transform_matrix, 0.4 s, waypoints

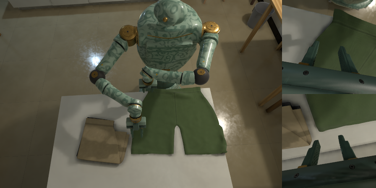R 631 -210 118, 53 0 -85, 0 100 0, 43. L 330 -135 114, 1 0 -100, 0 100 0, 45. Base. Camera 922 -146 1246, -45 -3 -89, 2 100 -4
right matrix: -0.846 -0.004 0.532 0.631 -0.003 1.000 0.004 -0.210 -0.533 0.001 -0.846 0.118; gripper: 0.043
left matrix: -1.000 -0.002 0.010 0.330 -0.002 1.000 -0.001 -0.135 -0.010 -0.001 -1.000 0.114; gripper: 0.045
base: 0.000 0.000 0.000

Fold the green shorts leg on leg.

right matrix: -0.859 -0.004 0.512 0.650 -0.001 1.000 0.006 -0.224 -0.512 0.005 -0.859 0.100
left matrix: -1.000 -0.002 0.008 0.317 -0.002 1.000 -0.001 -0.132 -0.008 -0.001 -1.000 0.096
